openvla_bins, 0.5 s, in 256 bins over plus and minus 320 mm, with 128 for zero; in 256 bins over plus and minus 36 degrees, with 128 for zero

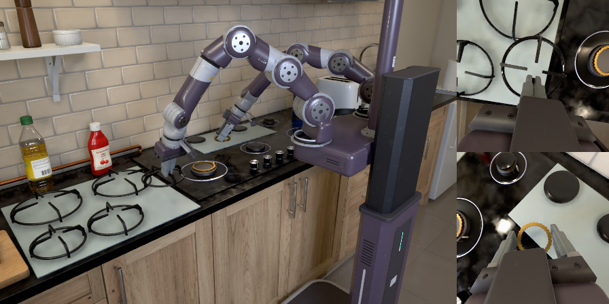R -34 -76 1621, -57 76 31, -1 -38 92, 71. L -203 63 1182, -23 77 60, 74 -26 62, 6. Base. Camera 1523, -2 -93 -38

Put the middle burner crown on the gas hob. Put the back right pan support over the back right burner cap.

172 124 125 126 117 124 166 123 110 171 129 135 132 0 128 128 128
